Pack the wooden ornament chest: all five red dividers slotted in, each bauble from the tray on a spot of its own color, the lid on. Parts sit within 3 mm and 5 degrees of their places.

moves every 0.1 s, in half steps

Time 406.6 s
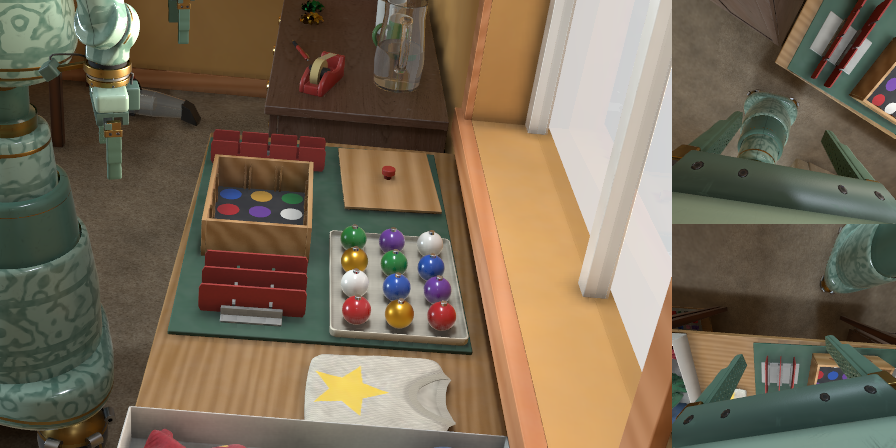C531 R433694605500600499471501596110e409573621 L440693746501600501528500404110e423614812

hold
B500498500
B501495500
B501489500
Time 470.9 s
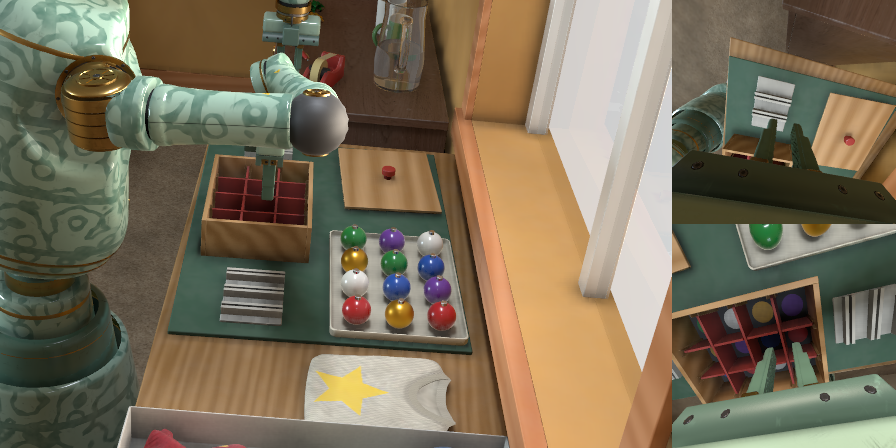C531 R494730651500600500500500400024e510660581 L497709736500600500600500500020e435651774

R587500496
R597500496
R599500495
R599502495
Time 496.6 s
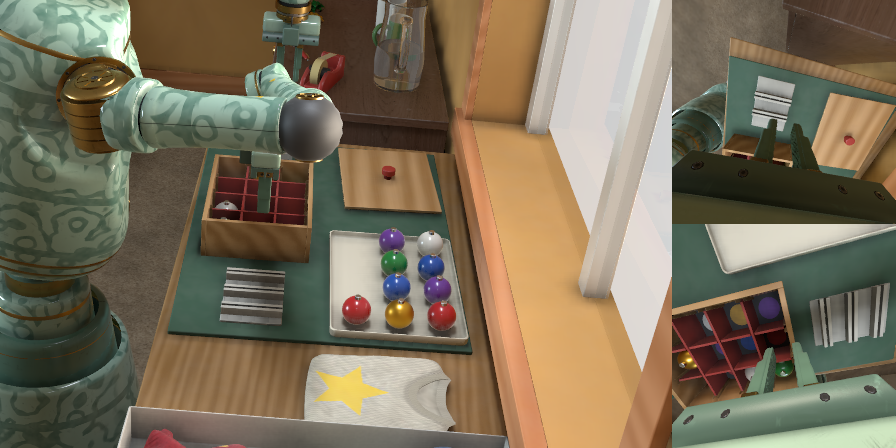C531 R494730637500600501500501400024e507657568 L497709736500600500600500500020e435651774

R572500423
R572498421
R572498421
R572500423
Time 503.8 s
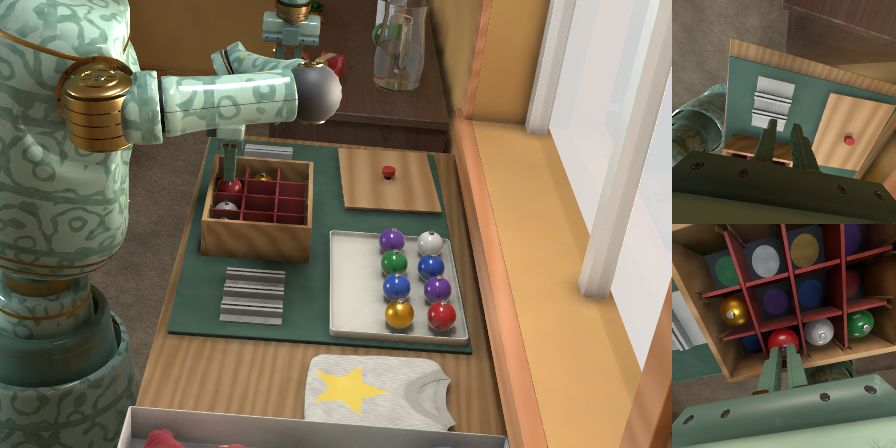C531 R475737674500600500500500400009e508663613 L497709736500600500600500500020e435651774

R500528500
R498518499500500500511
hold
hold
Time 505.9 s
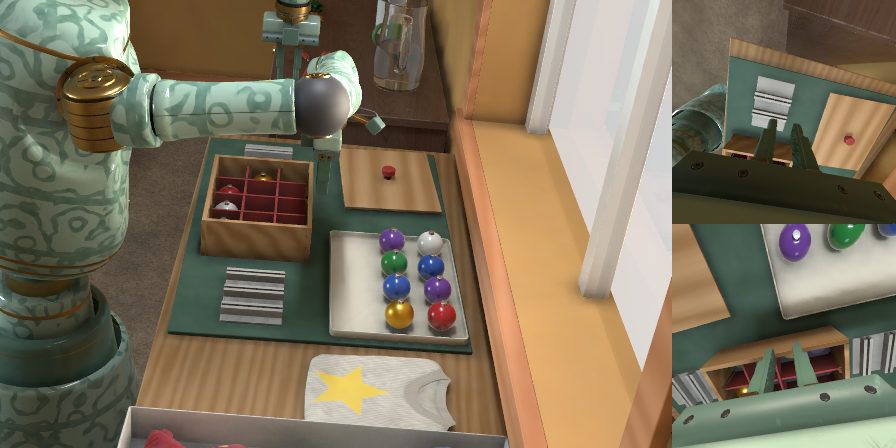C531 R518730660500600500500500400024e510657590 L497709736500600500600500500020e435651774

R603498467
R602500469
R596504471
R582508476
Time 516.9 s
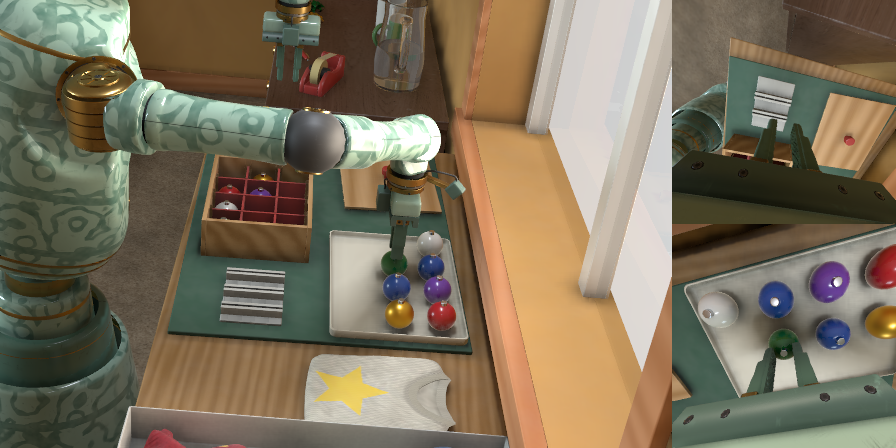C531 R551742629500600500500500400024e509664575 L497709736500600500600500500020e435651774

hold
hold
hold
hold
hold
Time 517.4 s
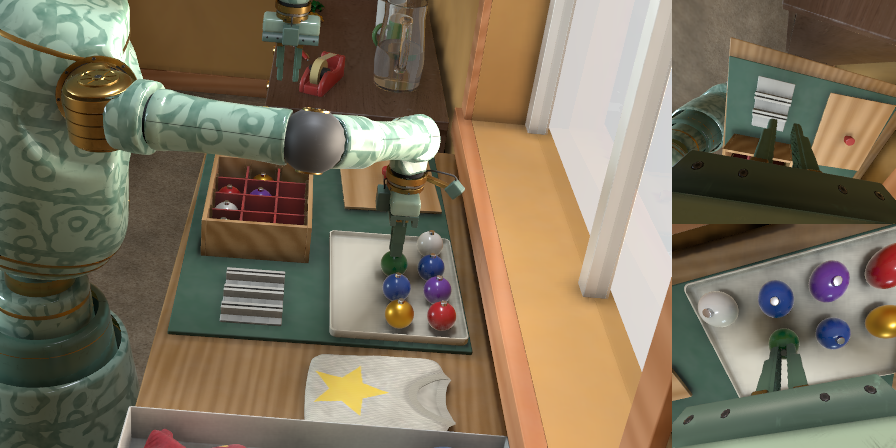C531 R551742629500600500500500400009e509664575 L497709736500600500600500500020e435651774

R500488500
R500472500
R498444501
R495422505
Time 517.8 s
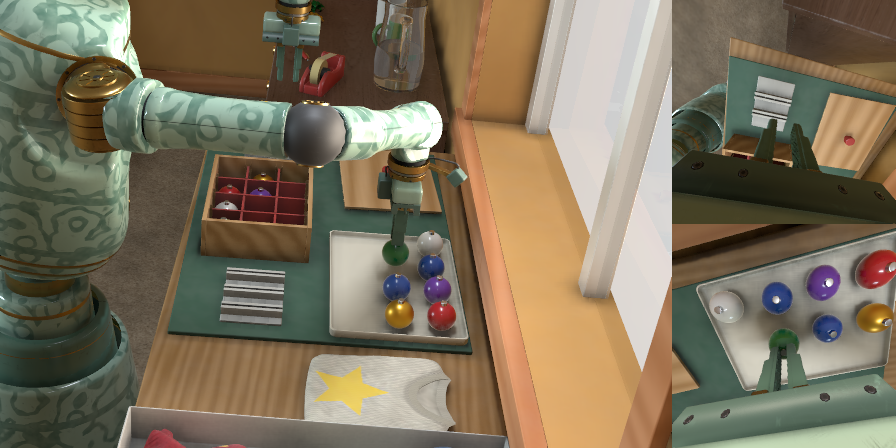C531 R551734629500600500500500400009e509661574 L497709736500600500600500500020e435651774

R485418516
R472430534
R456454554e498466522
R440474570
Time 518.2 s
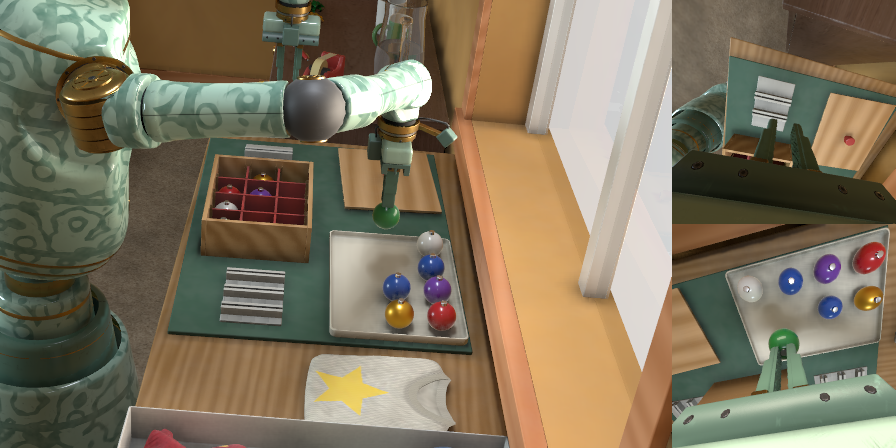C531 R546722636500600500500500400009e508653576 L497709736500600500600500500020e435651774

R434490579
R431498582
R431500582
R430500584
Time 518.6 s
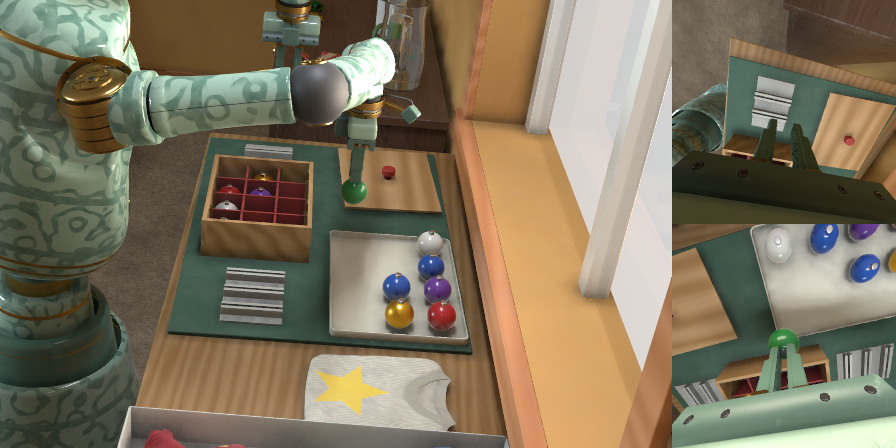C531 R530721656500600499500499400009e509651587 L497709736500600500600500500020e435651774

R430500584
R430498584
R431498582
R431500582
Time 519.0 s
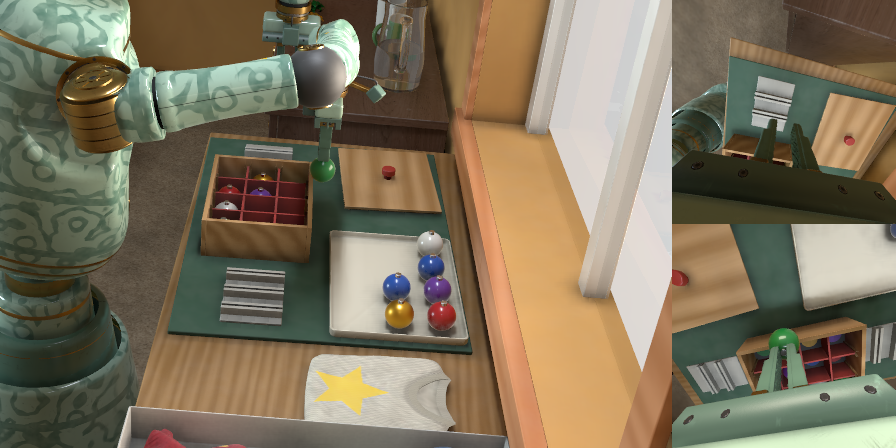C531 R516721675500600499500499400009e509652603 L497709736500600500600500500020e435651774

R436504578
R443506569
R459510549
R475514528
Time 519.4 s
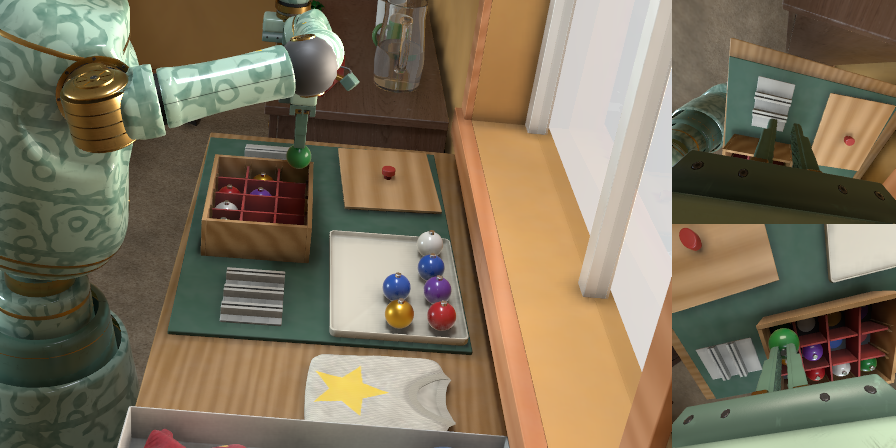C531 R506722687500600499500499400009e506653617 L497709736500600500600500500020e435651774

R488510513
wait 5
R498498499
hold
hold
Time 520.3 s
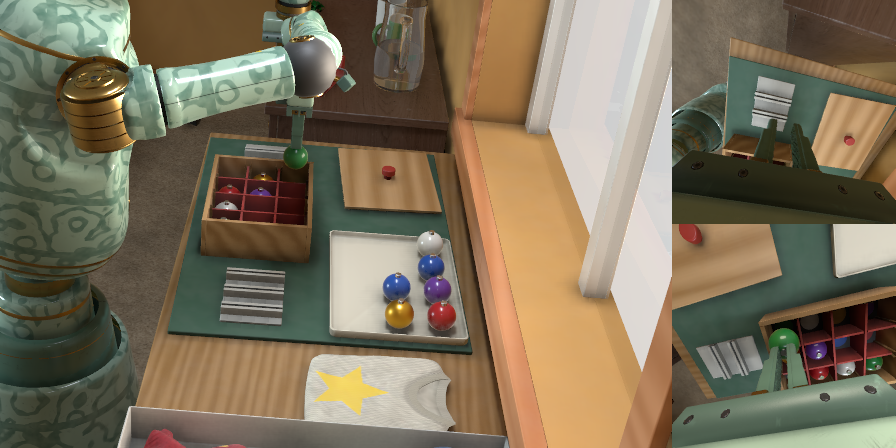C531 R505724689500600500500500400009e505654618 L497709736500600500600500500020e435651774

hold
R498504499
R498512499
R498524499
R500534500
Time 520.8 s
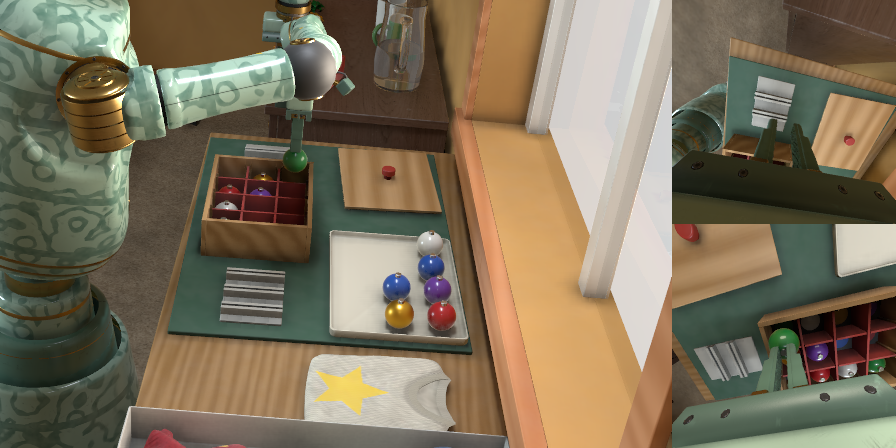C531 R505726689500600500500500400009e505656619 L497709736500600500600500500020e435651774

R498546499
R498552499
R500550500
R500540500
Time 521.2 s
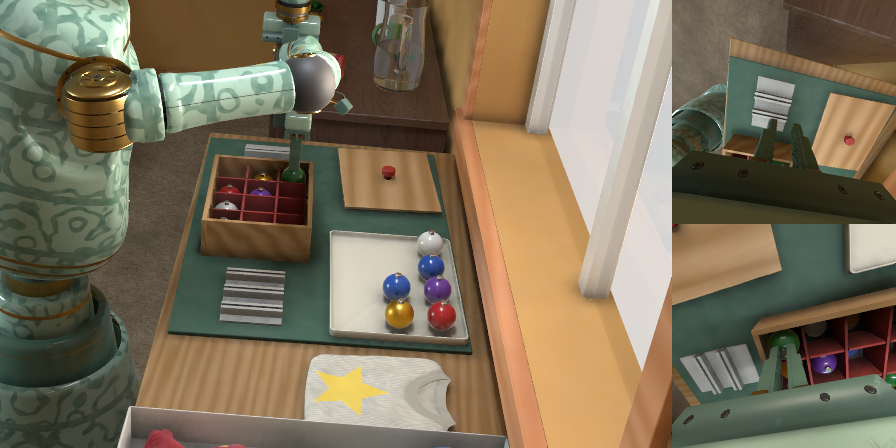C531 R505736689500600500500500400009e506663620 L497709736500600500600500500020e435651774

R498528499
R498516499501500498510
hold
hold
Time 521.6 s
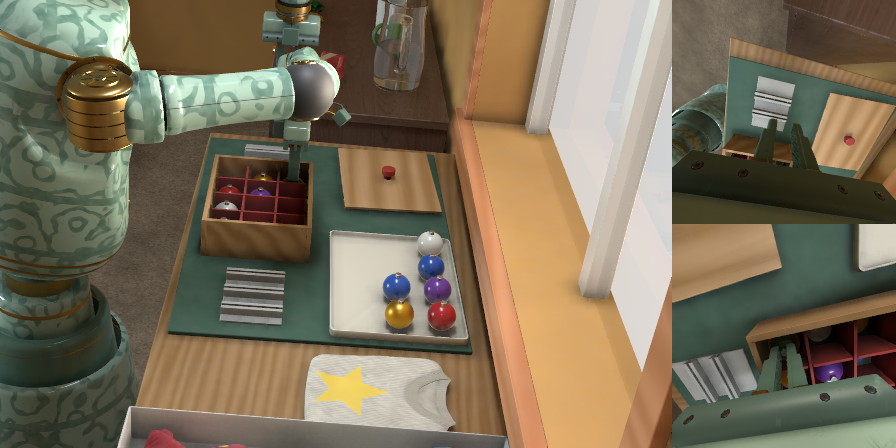C531 R505741689501600500500500400009e506665620 L497709736500600500600500500020e435651774

hold
hold
hold
hold
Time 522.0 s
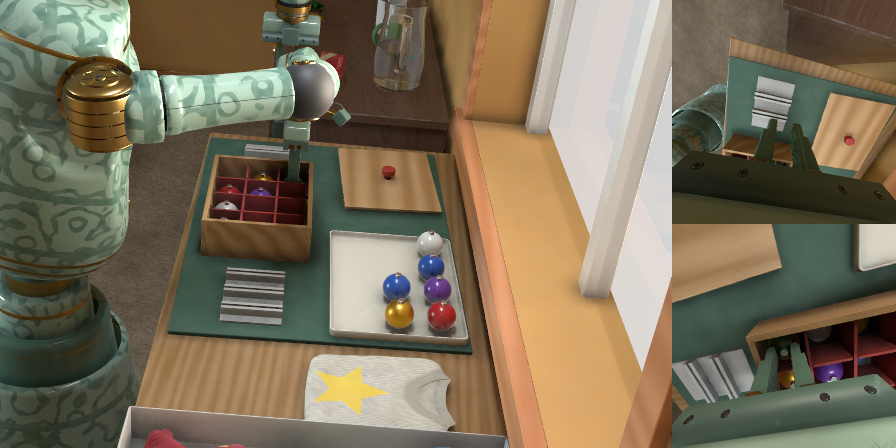C531 R505741689501600500500500400019e506665620 L497709736500600500600500500020e435651774

hold
R501488498
R501472498
R502454494
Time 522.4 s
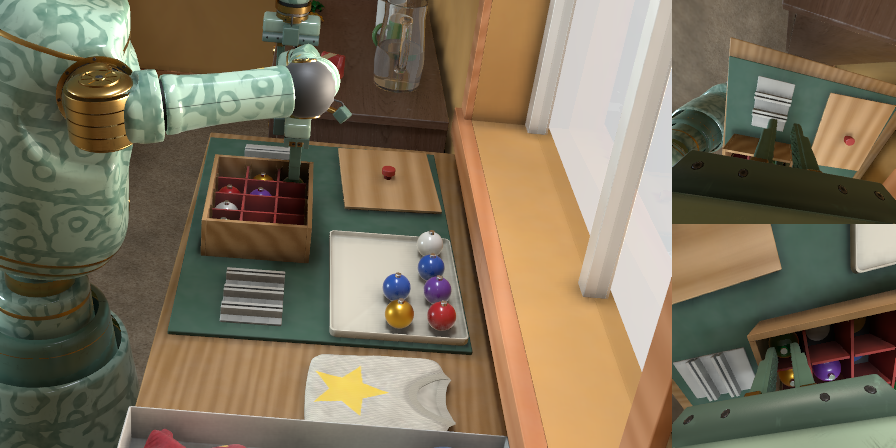C531 R505739689501600500500500400019e506663620 L497709736500600500600500500020e435651774

R506446485
R520458466
R532476447499500502504
R546490428
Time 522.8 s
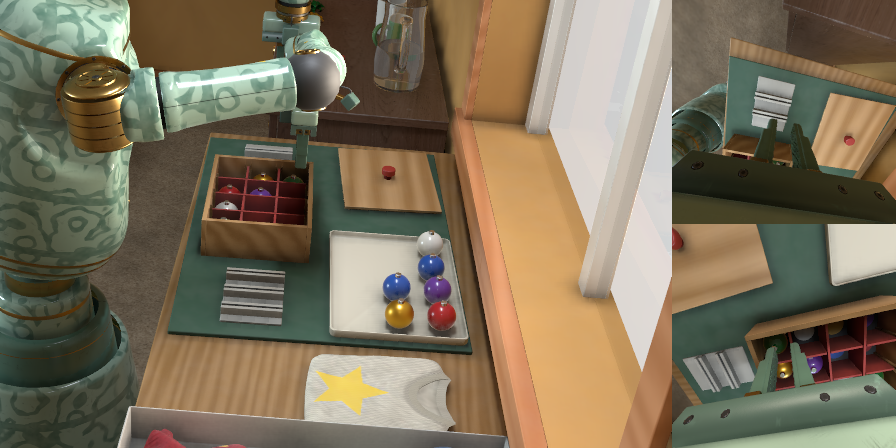C531 R509730682500600500500500400019e508658612 L497709736500600500600500500020e435651774

R554496413500500500500
R555500410
R557500408
R557498410
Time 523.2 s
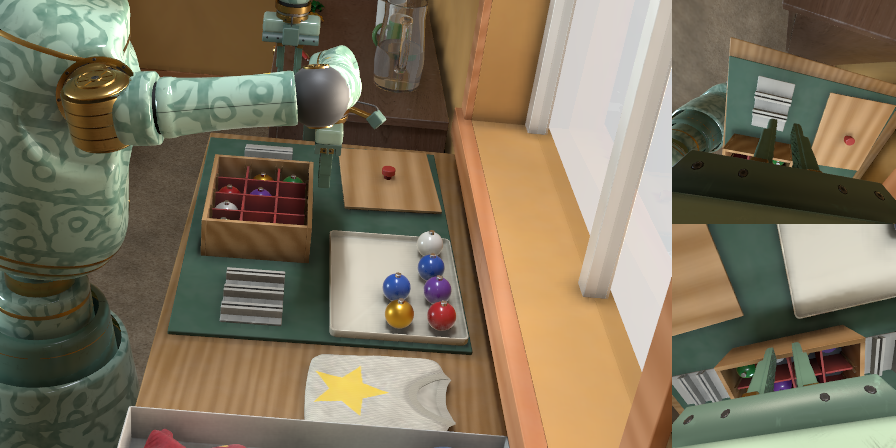C531 R520730663500600500500500400023e510656594 L497709736500600500600500500020e435651774

R557498408
R555498410
R555500408
R557500408
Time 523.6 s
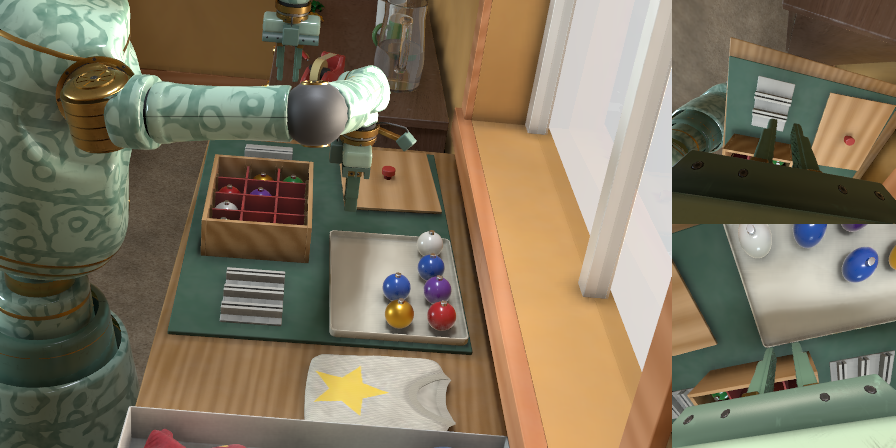C531 R532730643500600500500500400023e509656577 L497709736500600500600500500020e435651774

R557498410
R557498410
R554498412
R551504415
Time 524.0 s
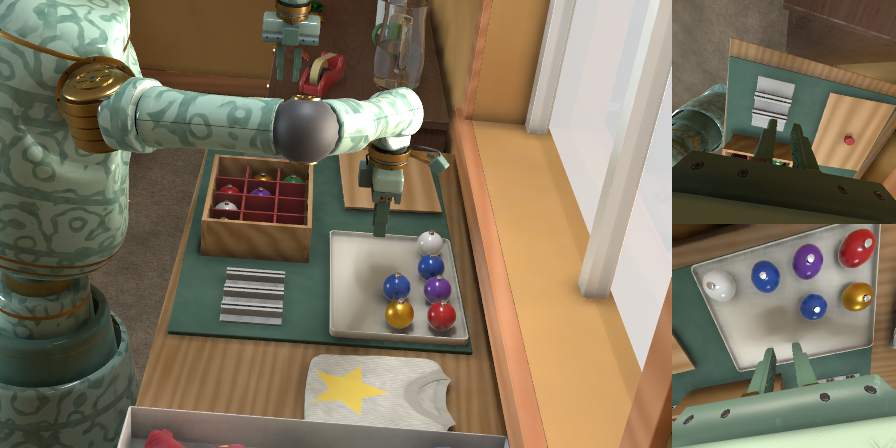C531 R544730624500600500500500400023e506656565 L497709736500600500600500500020e435651774

R546510426
R534512447e493504481
R519510468e496502491
R508506486e497500495
